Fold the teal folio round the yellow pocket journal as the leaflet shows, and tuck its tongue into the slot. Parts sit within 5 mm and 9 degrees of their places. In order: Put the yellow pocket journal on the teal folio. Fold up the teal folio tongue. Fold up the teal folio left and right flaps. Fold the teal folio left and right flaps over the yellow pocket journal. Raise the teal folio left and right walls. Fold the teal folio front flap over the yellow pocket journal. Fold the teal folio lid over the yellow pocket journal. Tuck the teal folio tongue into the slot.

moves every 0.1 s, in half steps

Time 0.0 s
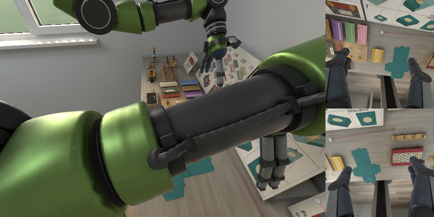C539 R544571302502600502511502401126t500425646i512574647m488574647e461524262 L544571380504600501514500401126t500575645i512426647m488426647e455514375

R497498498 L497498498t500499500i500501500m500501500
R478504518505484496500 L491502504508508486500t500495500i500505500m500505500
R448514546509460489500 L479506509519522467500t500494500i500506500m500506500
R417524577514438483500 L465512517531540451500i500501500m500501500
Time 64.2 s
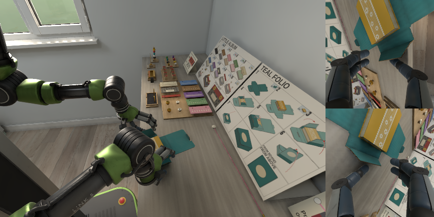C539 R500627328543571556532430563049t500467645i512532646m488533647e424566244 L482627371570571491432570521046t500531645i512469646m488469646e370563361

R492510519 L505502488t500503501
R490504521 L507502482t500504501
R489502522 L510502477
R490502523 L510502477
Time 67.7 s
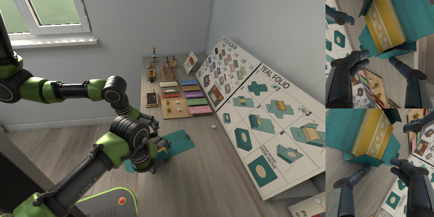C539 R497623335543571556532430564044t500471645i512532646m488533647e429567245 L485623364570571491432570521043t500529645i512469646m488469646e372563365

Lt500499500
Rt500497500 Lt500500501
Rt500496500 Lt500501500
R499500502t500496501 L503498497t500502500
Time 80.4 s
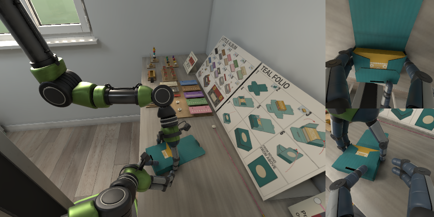C539 R497625321564557552568490428055t500463645i512535646m488535646e403559241 L502631341492600497541500409109t500562647i512436648m488437648e414568365

Rt500504500 Lt500502500i500498500m500498500
Lt500503500i500497500m500497500
Lt500504501i500496501m500496501
L500500500t500510499i500492499m500492499
Lt500510498i500493498m500492498
Lt500508497i500494497
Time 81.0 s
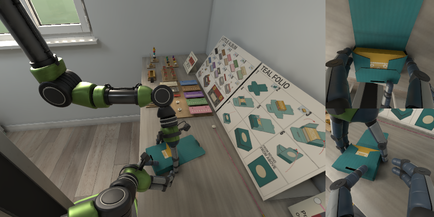C539 R497625321564557552568490427055t500464645i512535646m488535646e403559241 L502631341492600497540500409124t500571647i512429648m488430648e413568365

Lm500496498
hold
Lt500501499
Li500499500
Lm500499500
Lt500501500
Rt500503500
hold
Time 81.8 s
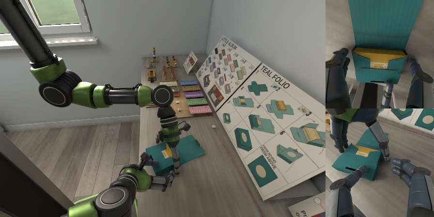C539 R497625321564557552568489427054t500464645i512535646m488535646e403559241 L502631341492600497540500409126t500577644i512424646m488424646e414568365

hold
Rt500503501
L502498501
L515488507
Rt500502500 L531476513
L544466519
L548462520501504498500t500494501i500505501m500506501
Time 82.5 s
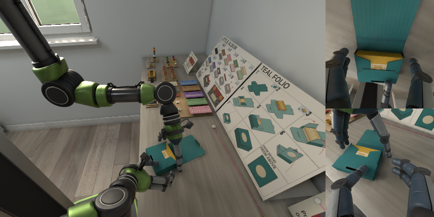C539 R497625321564557552568490428054t500464646i512535646m488535646e403559241 L505629342492600496540500409126t500577644i512424646m488424646e417568365

L541468520509522484500t500494503i500504502m500505502
L529476515517542467500t500486505i500511504m500511504
L521486513525560453500t500495500i500505500m500505500
L516490512530570447500t500494498i500507499m500507499
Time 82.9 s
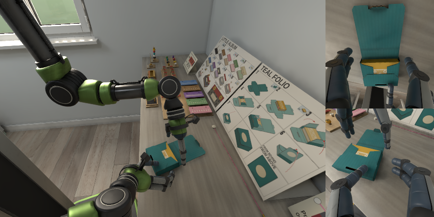C539 R497625321564557552568490428054t500464646i512535646m488535646e403559241 L511625345505600503525502403116t500566648i512433649m488433649e418568365

Rt500502499 L518492513531574445500t500495497i500507498m500507498
L521492513532576448500t500498500i500501500m500501500
Rt500501499 L521494513533576449500t500483502i500513502m500513502
L521494515533578452500t500494500i500505500m500505500
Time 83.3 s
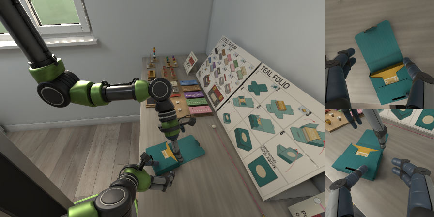C539 R497625321564557552568489427054t500464645i512535646m488535646e403559241 L514623347532594511493514401109t500563646i512437647m488437647e411569365

L523496517535578453500t500492499i500509499m500509499
L523496520536580455500t500494498i500507498m500506498
L526496519536580458500t500491499i500509499m500509499
L526496519538580459500t500490500i500511500m500511500
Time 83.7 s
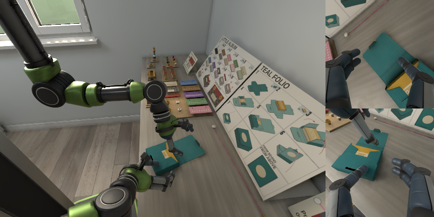C539 R497625321564557552568489427055t500463645i512535646m488535646e403559241 L519622350561579507457540419083t500550646i512450647m488450647e407569365

Rt500502501 L527496521538582462500t500490500i500512500m500512500
L529498522538582462500t500491499i500507500m500507500
L529498522538584464500t500480496i500515498m500515498
L529498522537584466500t500495500i500505500m500505500
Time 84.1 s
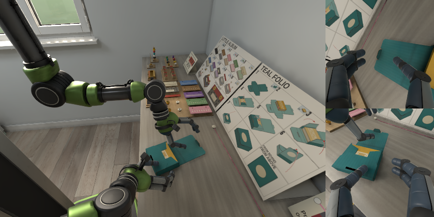C539 R497625321564557552568489427054t500464646i512535646m488535646e403559241 L524622353575565491440564452058t500537645i512461646m488462646e407569366

Rt500501500 L529498522537584469500t500497501i500505500m500505500
L529498522538586472500t500498501i500502500m500503500
L529498522538586474500t500492499i500506499m500506499
L529498522538588477500t500498500i500501500m500501500
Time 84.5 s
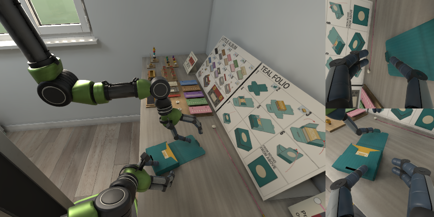C539 R497625321564557552568489427054t500464646i512535646m488535646e403559241 L529621356576556468439579495045t500530645i512468646m488468646e412568366

L527500521537588479500t500503501i500500501m500500501
L527500521536590483500t500505501i500499501
L526502519534590485500
L524504518533592489500
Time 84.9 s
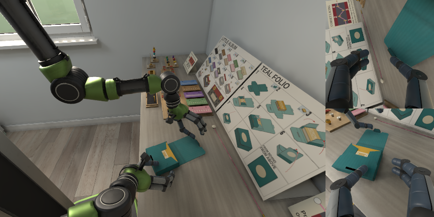C539 R497625321564557552568489428054t500464646i512535646m488535646e403559241 L532621359564557449452582531047t500532646i512468647m488468647e422567368

L522506514532592493500
L518508513530588496500
L512506508523566498500
hold
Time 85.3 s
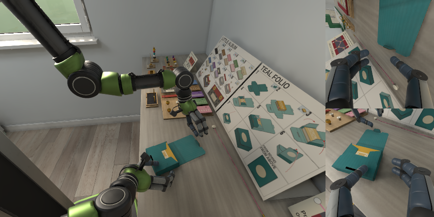C539 R497625321564557552568489428054t500464646i512535646m488535646e403559241 L535623360538564434478576561047t500533646i512468647m488468647e435563371

hold
Rt500501500
Rt500500501
Rt500500501
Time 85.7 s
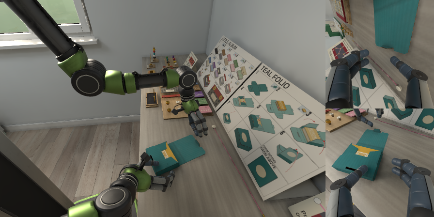C539 R497625321564557552568489428054t500464645i512535646m488535646e403559241 L535623361531567432485574566047t500533646i512468647m488468647e437563372

hold
Rt500500499
Rt500500499
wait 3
Rt500500501
L497498497
hold
hold
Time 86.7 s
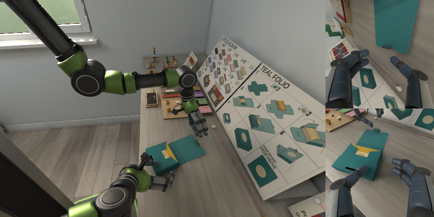C539 R497625320564557552568489428055t500463646i512535646m488535646e403559241 L535623360531567432485574566047t500533646i512468647m488468647e437563371

hold
hold
L500514500
L500528500
L497530497
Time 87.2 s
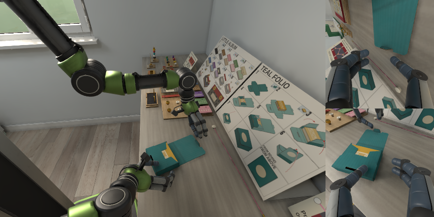C539 R497625320564557552568489428055t500463646i512535646m488535646e403559241 L535624360531567432485574566047t500533646i512468647m488468647e437563371

L491520495
L487508494
L482504493t500501500
L485502493t500502500
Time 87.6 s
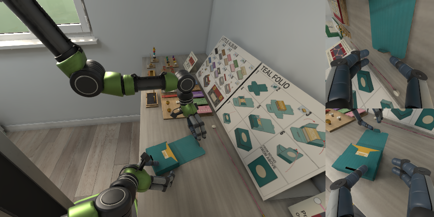C539 R497625320564557552568489428055t500463646i512535646m488535646e403559241 L534627360531567432486574566046t500531645i512468647m488468647e436563371

Lt500503500
L494498498
L494494498t500503501
L494484498t500503501
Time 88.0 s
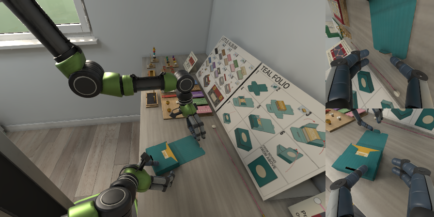C539 R497625320564557552568490428055t500463646i512535646m488535646e403559241 L533626359531567432486574566048t500533645i512468647m488468647e435563371

L494476498t500503501
L493464496
L491458498
L491464498
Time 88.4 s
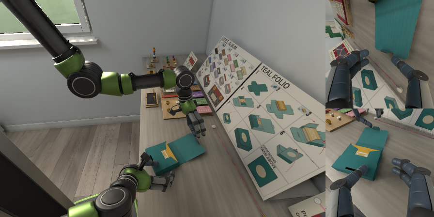C539 R497625320564557552568490428055t500463646i512535646m488535646e403559241 L533622359531567432486573566050t500535646i512468647m488468647e434564371

Lt500499500
Lt500498499
L497496497
Lt500498499
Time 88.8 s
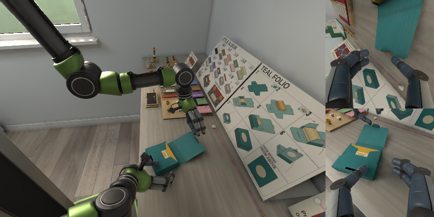C539 R497625320564557552568489428055t500463646i512535646m488535646e403559241 L532619359531567432486573566049t500534645i512468647m488468647e433564370

Lt500498500
Lt500498500
Lt500498500
L496496499t500498500
L483472496499498502500
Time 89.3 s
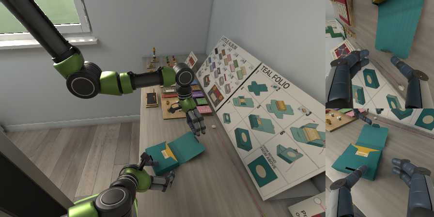C539 R497625320564557552568489428055t500463646i512535646m488535646e403559241 L532619359531567432486573566048t500534645i512468647m488468647e433564370

L468444494499496502500t500498500
L454424486
L442418479
L431422470
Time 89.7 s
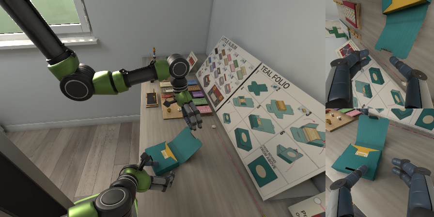C539 R497625320564557552568490428055t500463646i512535646m488535646e403559241 L526608357532567433484573566046t500531645i512468647m488468647e428566369

L425430465t500501500
L422440462t500502500
L418450461
L413464460
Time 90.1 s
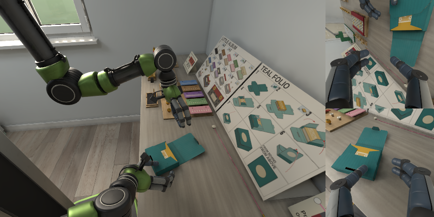C539 R497625320564557552568489428055t500463646i512535646m488535646e403559241 L514599352532567433484573566047t500533645i512468647m488468647e417568367

L410478457
L410498457
L416516460
L426532463
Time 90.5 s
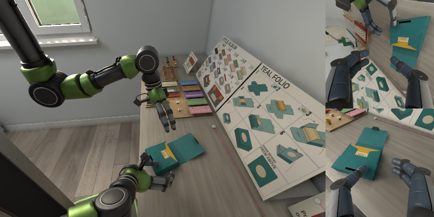C539 R497625320564557552568489428055t500463646i512535646m488535646e403559241 L501599345532567433484573566048t500533645i512468647m488468647e404569366

L439542466
L455548467
L470552464
L484552460
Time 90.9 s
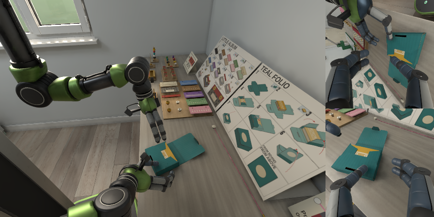C539 R497625320564557552568489428055t500464646i512535646m488535646e403559241 L494606340532567433484574566048t500533645i512468647m488468647e395568365

Rt500499500 L495550456
L502546457
L506540463
L505526473
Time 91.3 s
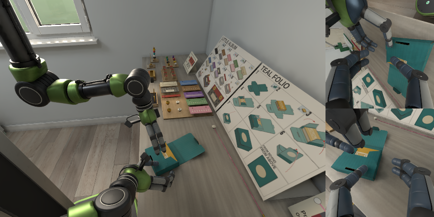C539 R497625320564557552568489428055t500463645i512535646m488535646e403559241 L494613334531567433484574566048t500533645i512468647m488468647e394568366

L503514484
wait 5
L502500501
hold
hold
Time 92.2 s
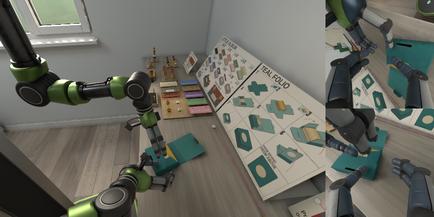C539 R497625320564557552568489428055t500463645i512535646m488535646e403559241 L495614332532567433484574566048t500533645i512468647m488468647e394568366

Rt500500501 L534496524
L567494545
L597494565
L608500574
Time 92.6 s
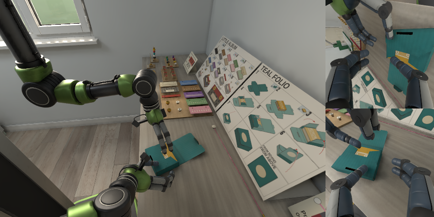C539 R497625320564557552568489428055t500464646i512535646m488535646e403559241 L502614337532567432484574565048t500533645i512468647m488468647e401569366

L611506580
L610512581
L608518583
L607524581
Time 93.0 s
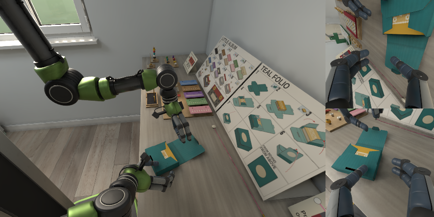C539 R497625320564557552568489428055t500464646i512535646m488535646e403559241 L519615349531566432484574565048t500533645i512468647m488468647e419568367

Rt500499500 L602534577
L595544571
L566536552
L538524530
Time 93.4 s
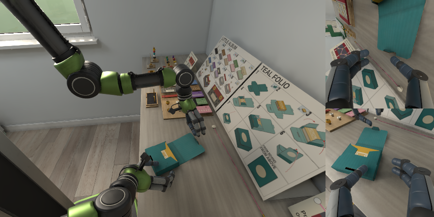C539 R497625320564557552568489428055t500463646i512535646m488535646e403559241 L534621360531566432484574565048t500533645i512468647m488468647e435563371

hold
hold
hold
hold
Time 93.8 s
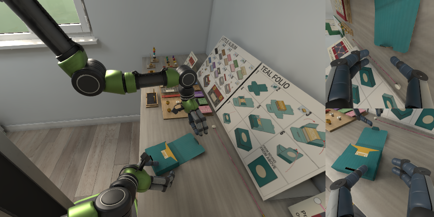C539 R497625320564557552568489428055t500463645i512535646m488535646e403559241 L536623362531567432484574565048t500533645i512468647m488468647e437563372

L511500472501504498500
L523504446501510498500
L531508421503516500500
L533512415502516501500
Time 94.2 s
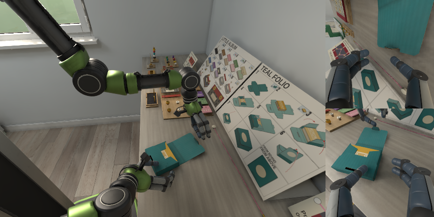C539 R497625320564557552568489428055t500463645i512535646m488535646e403559241 L538623356529567432487574567048t500533645i512468647m488468647e440562370

L522512429502514501500
L512510449
L504506471
L500502487500502500500
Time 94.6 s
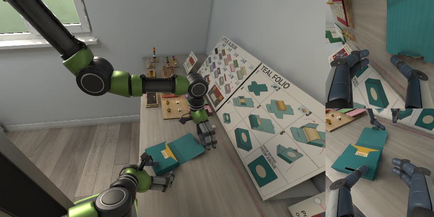C539 R497625320564557552568490428055t500463645i512535646m488535646e403559241 L541625346525568431490573568048t500533645i512468647m488468647e444560368

hold
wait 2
L497500500
hold
L494500500
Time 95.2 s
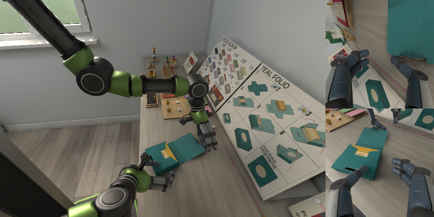C539 R497625320564557552568489428055t500463645i512535646m488535646e403559241 L541625346524568430491573568048t500533645i512468647m488468647e444560368

hold
hold
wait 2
L496500499
L493500496
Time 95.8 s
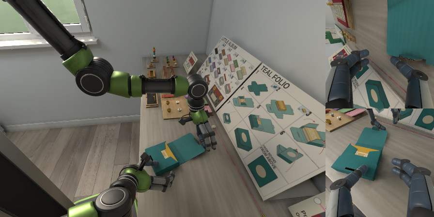C539 R497625320564557552568489428055t500463645i512535646m488535646e403559241 L540625346524568430491573568048t500533645i512468647m488468647e444560368

L490500497
L488498495
L490496497
L491496495
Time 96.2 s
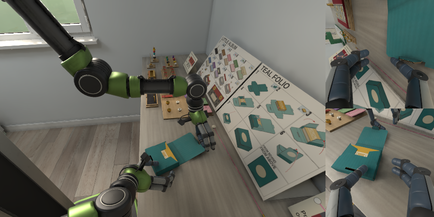C539 R497625320564557552568490428055t500463645i512535646m488535646e403559241 L540625345525568431491573568048t500533645i512468647m488468647e442560368

L491494495
L491492495
L491488498
Rt500501500 L496482499
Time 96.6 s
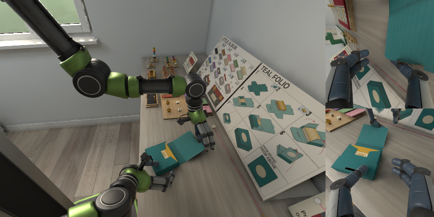C539 R497625320564557552568489428055t500463645i512535646m488535646e403559241 L538624345524568431491573568048t500533645i512468647m488468647e441561367

Rt500501500 L494478498
Rt500501500 L494472498
Rt500500501 L490468497
Rt500500501 L488462495
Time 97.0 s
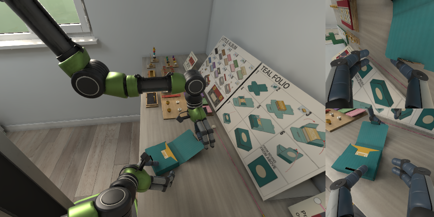C539 R497625320564557552568489428055t500464645i512535646m488535646e403559241 L538620344524568431491573568048t500533645i512468647m488468647e440561367

L481456492
L478452489
Rt500500499 L481462492
hold
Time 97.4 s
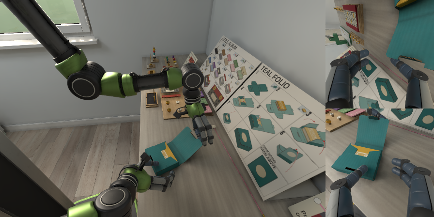C539 R497625320564557552568490428055t500464646i512535646m488535646e403559241 L535614343525568431491573568048t500533645i512468647m488468647e437563367

L494490498
hold
hold
Rt500500501
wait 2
Rt500500501
L501498498
hold
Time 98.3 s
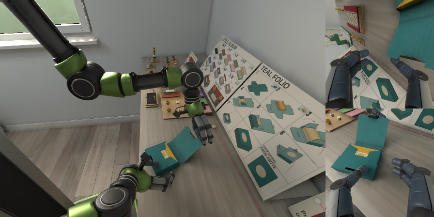C539 R497625320564557552568489428055t500463645i512535646m488535646e403559241 L535613343524568430491573568048t500533645i512468647m488468647e437563367

hold
Lt500499501
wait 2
L494498498t500499500
L487496494
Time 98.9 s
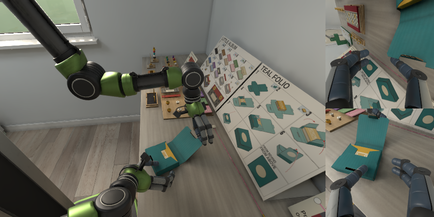C539 R497625320564557552568489428055t500464646i512535646m488535646e403559241 L535612343524568430491573568048t500533646i512468647m488468647e437563367

L472480487t500499499
L454462479
L437448469
L423446463
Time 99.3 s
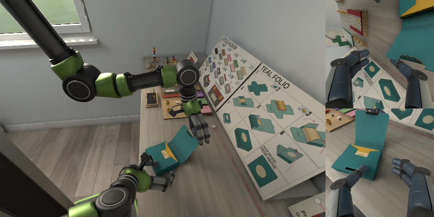C539 R497625320564557552568490428055t500464646i512535646m488535646e403559241 L530608340524568431491573568047t500532645i512468647m488468647e432565366

Rt500499500 L416454460
L409466459500498500500
L403480459497494500500t500501500
L398492460497490500500
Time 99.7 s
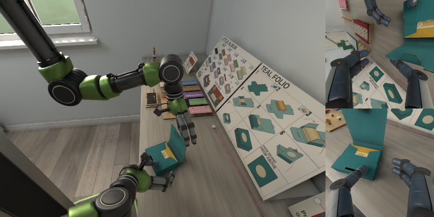C539 R497625320564557552568489428055t500463645i512535646m488535646e403559241 L516602334525568431490573568047t500532645i512468647m488468647e419568365

L399508464497488500500
L406522472497488500500
L422534486498488499500t500501500
L442540500498488499500
